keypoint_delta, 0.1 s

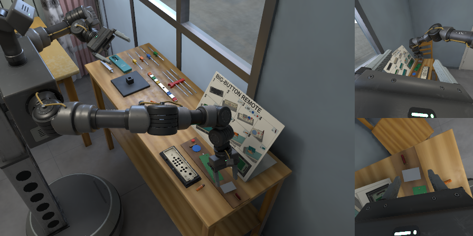R 195 1066 705, 16 92 -35, -91 0 -41, 71. L -237 689 1063, 80 7 -60, -57 40 -72, 110. Base. Camera 1133, 0 71 70, 100 0 0

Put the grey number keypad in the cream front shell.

R516518490500498500500499500 L500500500 B500500500
